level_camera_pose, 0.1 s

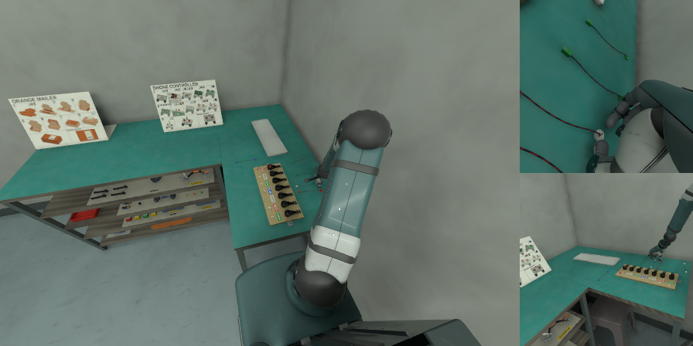R 316 745 579, 20 98 -6, 7 4 100, 11, tips 17 28 107, 17 65 108, 7 43 74. Base. Head -14 49. Camera 746, 0 75 66, 100 0 0
R579686395520598494507504600011t500500500i500500500m500500500 B500500500 E500500

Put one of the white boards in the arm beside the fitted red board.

R579687395520598494508504600011
